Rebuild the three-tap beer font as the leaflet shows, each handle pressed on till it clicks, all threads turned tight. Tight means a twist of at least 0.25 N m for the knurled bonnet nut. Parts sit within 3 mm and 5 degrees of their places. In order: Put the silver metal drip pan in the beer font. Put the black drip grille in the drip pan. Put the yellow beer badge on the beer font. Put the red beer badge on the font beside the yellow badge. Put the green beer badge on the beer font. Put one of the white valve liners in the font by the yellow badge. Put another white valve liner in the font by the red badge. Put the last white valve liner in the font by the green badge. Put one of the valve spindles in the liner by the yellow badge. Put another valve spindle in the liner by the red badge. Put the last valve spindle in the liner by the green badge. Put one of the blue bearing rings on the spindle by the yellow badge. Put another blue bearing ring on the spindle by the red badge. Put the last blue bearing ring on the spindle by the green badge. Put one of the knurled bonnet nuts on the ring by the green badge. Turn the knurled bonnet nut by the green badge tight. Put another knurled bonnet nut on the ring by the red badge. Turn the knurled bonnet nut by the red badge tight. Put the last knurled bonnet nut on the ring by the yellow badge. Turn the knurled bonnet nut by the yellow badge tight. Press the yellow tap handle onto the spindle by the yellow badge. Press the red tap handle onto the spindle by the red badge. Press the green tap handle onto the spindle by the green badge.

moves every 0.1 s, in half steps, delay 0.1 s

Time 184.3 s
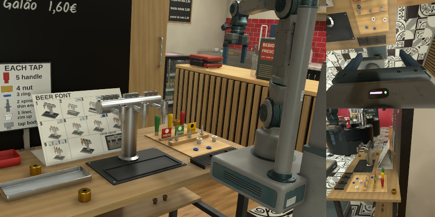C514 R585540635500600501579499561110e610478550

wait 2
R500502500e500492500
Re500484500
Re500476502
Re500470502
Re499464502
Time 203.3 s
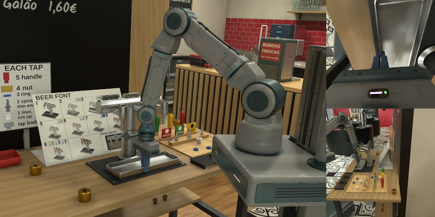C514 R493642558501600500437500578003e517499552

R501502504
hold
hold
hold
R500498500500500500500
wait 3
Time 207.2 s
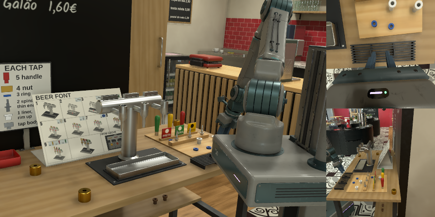C514 R575622610478593528578500563028e605484570

R534518529
R516514515
hold
hold
hold
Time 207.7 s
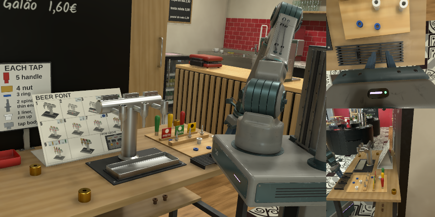C514 R584625617478593528578500563028e613489572

hold
R500520498
R501540498500502502500
R501554498
R501558498
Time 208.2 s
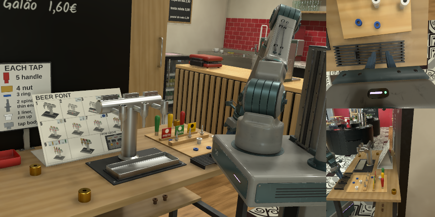C514 R584629617478593528578500562028e614492575

R500548498
R500534500
R500518500
hold
hold
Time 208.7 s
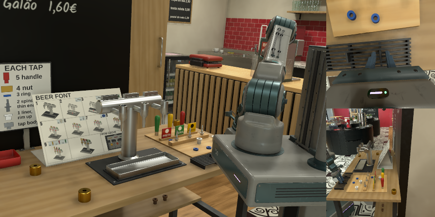C514 R584640616477593528578500562028e614501582

R502498500500500500472
hold
R500500498
hold
hold
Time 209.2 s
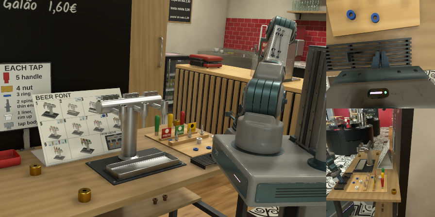C514 R584640616477593528578500562005e614501582

hold
R495478497
R487452489
R470436470
R451432454
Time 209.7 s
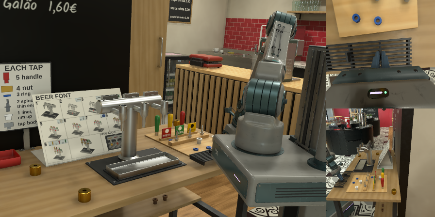C514 R583633615478593528578500562005e612496579

R439436447
R434442442
R430446441
R424448445
R417452459
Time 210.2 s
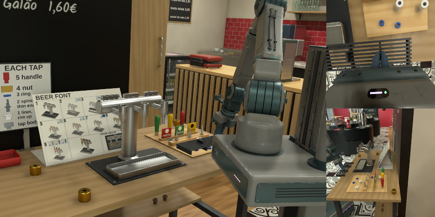C514 R565617600478593529579500562005e596479567

R409456473498498500500
R405462474
R403468469
R405476460
R408482453
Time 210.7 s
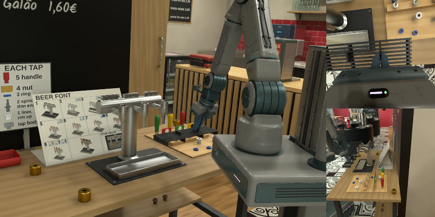C514 R541607592477593528578500562005e575470555

R410492444
R412500438500498500500
R418518438
R424538445e420526493
R427556471e419546522
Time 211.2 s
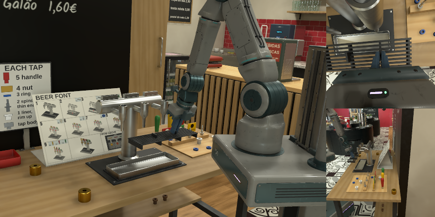C514 R517608577478593528578500563005e553469543

R428568500e421560540
R438572518e432566550
R454570522498500500500e447566551
R470554522e466552544
R484538517e481536532
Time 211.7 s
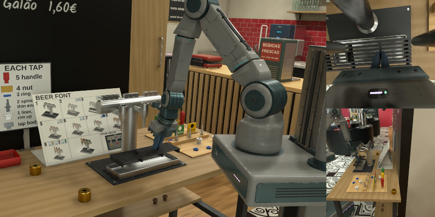C514 R502626579478594528578500563005e533484552

R492518508e494518516
hold
R500498500
hold
hold
hold
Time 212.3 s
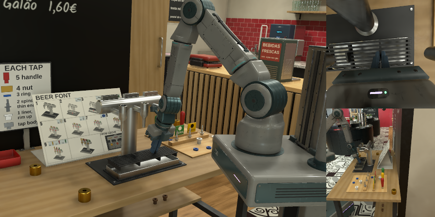C514 R500630581478593528578500563005e531489557

hold
R500502500
R500506502
R500510502
R502510501500500502500
R502510500
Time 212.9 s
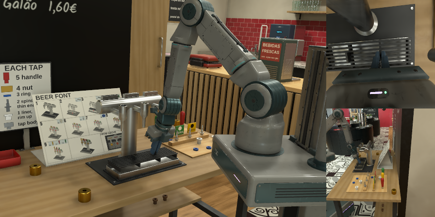C514 R500631581478593528578500563005e530490558

R502510501
R502510501
R502510501
R502512500
R500512500
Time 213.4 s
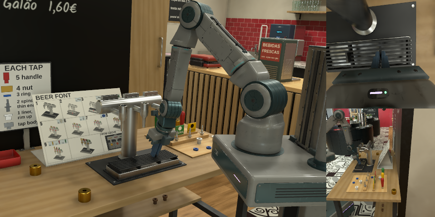C514 R501634581477593528578500563005e530493561

R500510500
R500510500
R500510500
R500508500
hold
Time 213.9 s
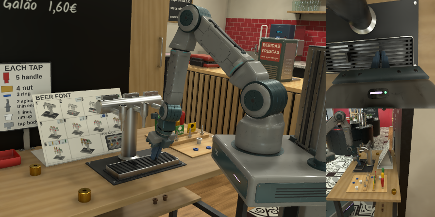C514 R501637582477593528578500563005e529496563

hold
R500502498500500500515
hold
R500500500
hold
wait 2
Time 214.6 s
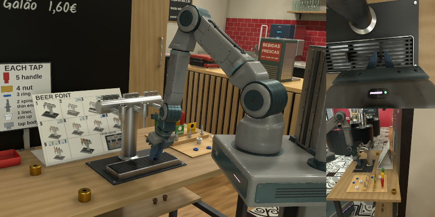C514 R501638581477593528578500563020e529496563

R505476495
R512450489
R525428477
R537416468500500498540
R544410470498500499540
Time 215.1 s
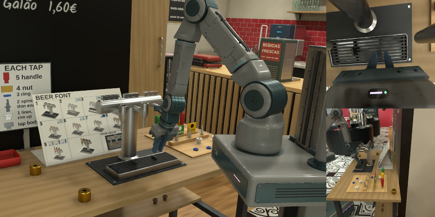C514 R504626578477593528578500563023e533487557

R548408480498500499534
R553410499
R555414515499500496500
R559424537497500497500
R556434558
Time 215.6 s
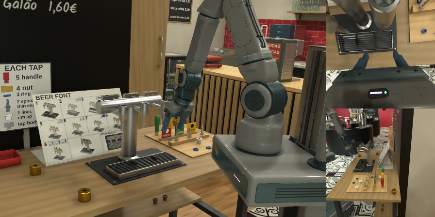C514 R518602576478594527578500563072e552467537

R553452581498498499500
R546468592497498497500
R541482597
R536492600500500498500
R532500603500500498500
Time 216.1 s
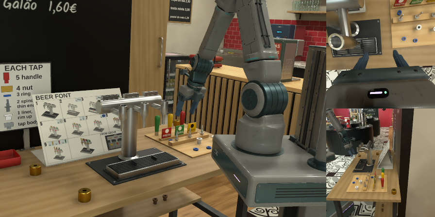C514 R531592598480595524577500564072e566464538

R528506604498500499500
R526512603498500499500e492532566
R524516603500500498500e490538566
R520520602500498498500
R520522602500500498500
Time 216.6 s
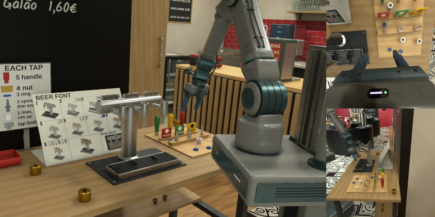C514 R539595626481596522577500564072e566471556

R518524603500500498500
R515526601500500498500
R515530601500500498500
R515532601500500498500
R513536600
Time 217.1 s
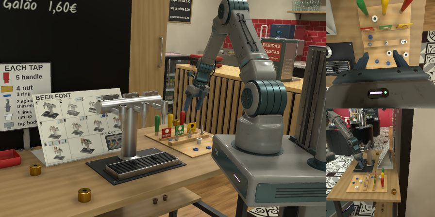C514 R544602654483596520576500565072e565486574

R513538600500500500500
R512540598500500500500
R510542597
R510544588
R509544578
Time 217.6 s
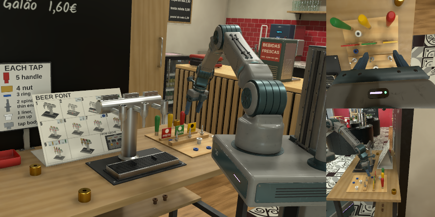C514 R547613680484597519576500565072e565510591

R504538557
R502530534
R500514516
R501504506
hold
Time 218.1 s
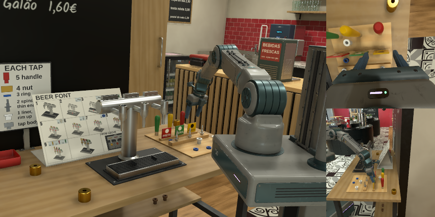C514 R549621691484597520576499565072e567530599

hold
hold
R501520498500498500500
R503540495
R505550497500498500500
R503548497
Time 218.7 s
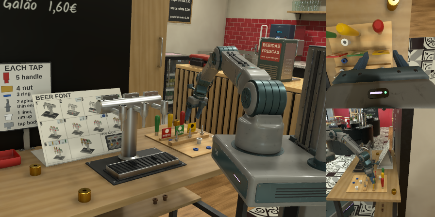C514 R549625691484597520576499566072e567532599

R501542498
R502534500
R502518500
hold
R500498500502500500500
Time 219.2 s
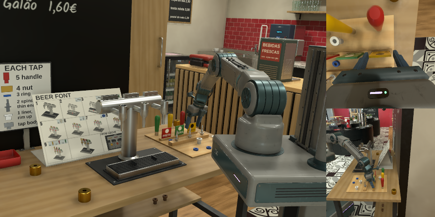C514 R550635690484597520575499566072e568538601

R500500500502500500460
R500500500500500500460
R500498500500500500460
R500500500500500500490
R500498498500500500490
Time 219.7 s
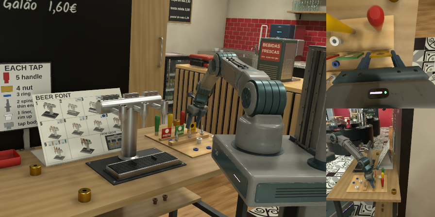C514 R550635690484597520575499566059e567538601

R500500500500500500490
hold
R500500500
hold
hold
hold
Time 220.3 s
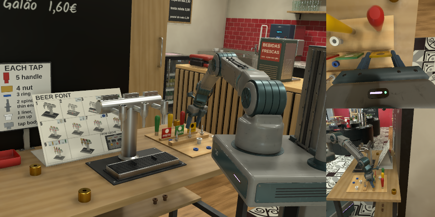C514 R550635690484597520575499566059e567538601

R500474498
R497444497
R491416490
R485406481
R474402469500500500500
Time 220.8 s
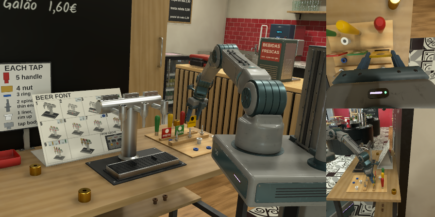C514 R548622689484596521575499566059e567529599

R465406459502500500500
R459412451
R453420444502500501500
R449426438
R447430437502500501500
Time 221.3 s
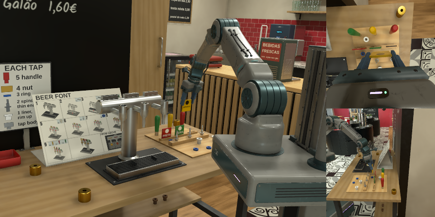C514 R538598677483596523575498566059e562504587

R444434434502502500500
R442440432502502500500
R441444428502500501500
R441448428502500501500
R438450427504500501500
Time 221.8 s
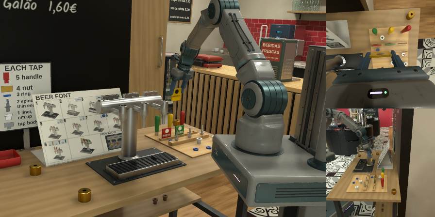C514 R522581659482595526576496565059e555486571

R438452425
R437454423502502500500
R437458423502502500500
R435462423504502501500
R435462423
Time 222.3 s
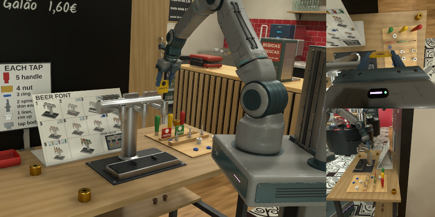C514 R505569639482594529577495564059e550475553

R435464422502500501500
R434468420502500501500
R434470420504500499500
R434470420504502499500
R432474420
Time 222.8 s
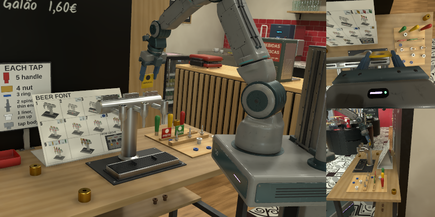C514 R487560618482593533577493563059e547469537

R432478420502500501500
R432482418
R433484416502500501500
R433488416
R432494418500500500500
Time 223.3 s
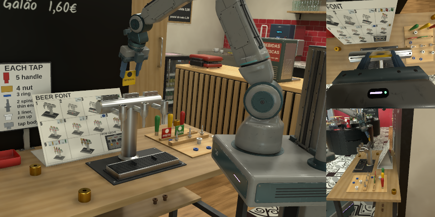C514 R469555596481592535578493562059e543467525

R435506423
R444518432
R461526452
R479528472
R491518490
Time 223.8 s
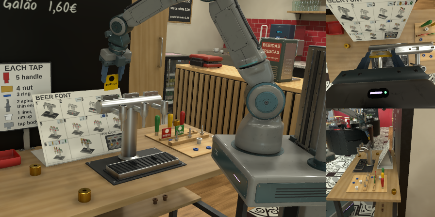C514 R454559579481592535578492562059e536470518

hold
R502500500
hold
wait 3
R500502502
R501506504
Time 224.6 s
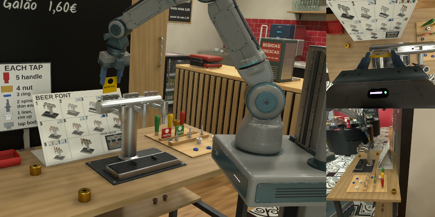C514 R454560578481592535578493563059e534471518

R501510504502500500500
R501510504
R500510502
R500508502
R500504500
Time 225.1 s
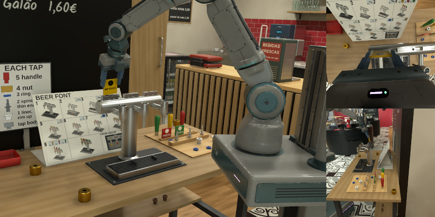C514 R454562579481592536578492563059e533471518

R501502498
R500502498494500500500
R496504501485502498500
R497506503481502497500
R499506504483500496500
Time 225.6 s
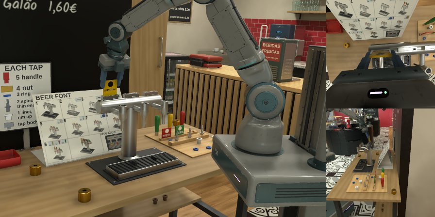C514 R453563579482593531578495562059e533472520

R499504504485500498500
R501508504491500498500
R500510502
R500510502
R500508502
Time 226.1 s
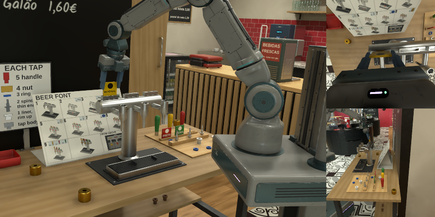C514 R453566580484596521578499563059e531474525

R500506502
hold
hold
R500502500500500498510
hold
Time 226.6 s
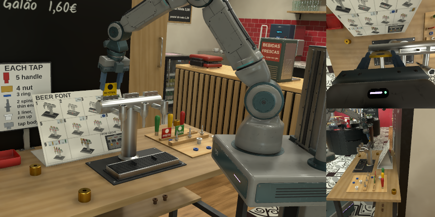C514 R453566580484596521578500563059e531474525

hold
hold
hold
hold
R500474500
R503446505
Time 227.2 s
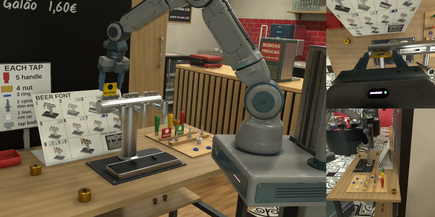C514 R453566580484597521578499563069e530474525

R518430522
R534432545498500499503
R548462568495500497500
R558498582495500497500
R561528586495498495500
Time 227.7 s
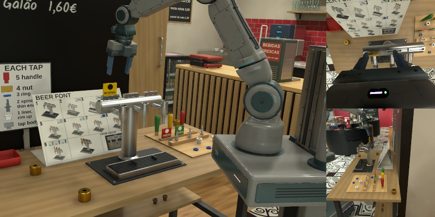C514 R462552591485597519578500563072e537471528

R562538583495498495500
R560546582495500495500
R559550578495500495500
R556554577492500494500
R556556575492500494500
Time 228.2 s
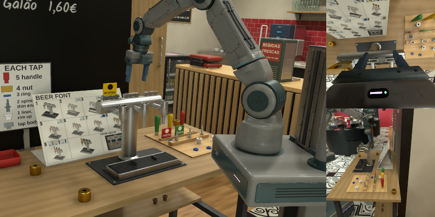C514 R478564613490599513577499563072e537475540

R554560575495498495500
R555562573495498495500
R555564571494500493500
R553566571494500493500
R551568570493500496500
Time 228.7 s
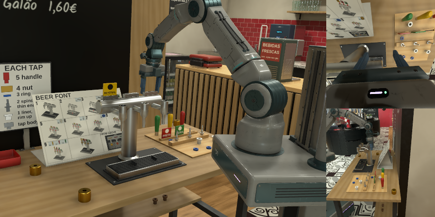C514 R493581633496600507577499564072e536485557

R552570567495500497500
R550572566495500495500
R547572564495500495500
R547576564
R546580561500500498500
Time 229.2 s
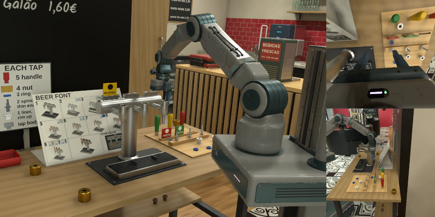C514 R507600651500600501577500564072e537502575

R540580552
R532576544500500500500
R520562530
R512544516
R503522503
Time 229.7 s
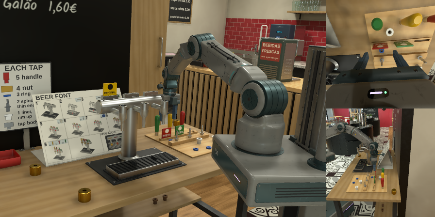C514 R516619662500600500576500564072e540520587

R500508500
hold
hold
hold
R500518498
R498538499500498500500
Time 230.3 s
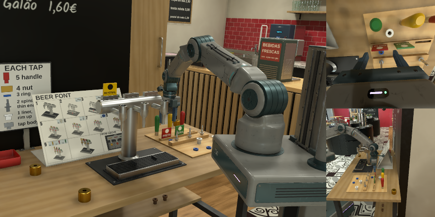C514 R516621662500600500577500564072e540522588

R498548499
R498546499
R500540498
R500532498
R500518500502500500500
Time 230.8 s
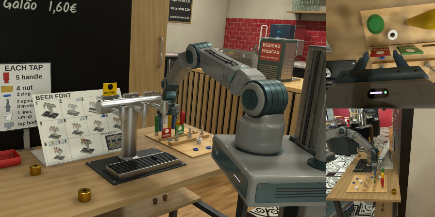C514 R515632662500600500576500565072e539529590

hold
hold
hold
R500498500500500500460
R500500500500500500460
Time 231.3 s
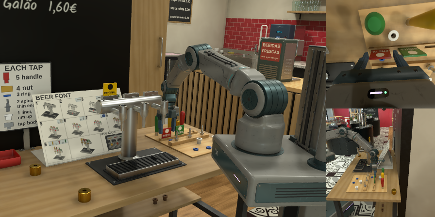C514 R515635662501600501576499565072e539531590

R500500500500500500460
R500500500500500500490
R500500500500500500490
R500500500500500500490
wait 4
R500474498
R500444498
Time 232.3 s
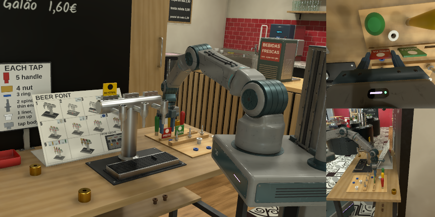C514 R515634662501600501576499565059e539531590

R497414495
R493402487502500500500
R486394479
R482396469502500501500
R479400464504500501500
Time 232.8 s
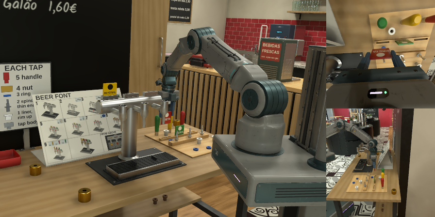C514 R513610658500600502576498565059e539514584

R475404457504502501500
R471408450504502501500
R467412444504500501500
R464418439504500501500
R461422434504500501500
